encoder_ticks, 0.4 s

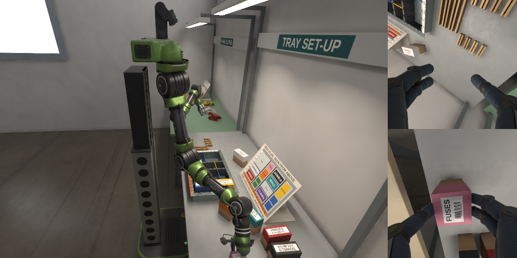R joints 56 11 79 -26 -58 -137, 332 -660 956, -1 1 -100, 2 100 1, 49, tips 0 -33 145, 12 34 147, -12 34 147. L joints 57 4 118 0 -106 -126, 350 501 1135, 35 -42 -84, -20 84 -50, 59, tips 0 39 145, 12 -38 147, -12 -38 146. Torso joints 842. Base. Camera 80 -1102 1791, 11 89 -45, 99 -11 2
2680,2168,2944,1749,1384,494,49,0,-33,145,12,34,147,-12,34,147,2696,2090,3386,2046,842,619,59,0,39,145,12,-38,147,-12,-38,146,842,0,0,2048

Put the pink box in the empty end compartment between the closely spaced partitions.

2673,2159,3137,1788,1216,442,34,0,-14,140,12,17,143,-12,17,143,2696,2090,3386,2046,842,619,60,0,39,145,12,-38,147,-12,-38,146,842,0,0,2048
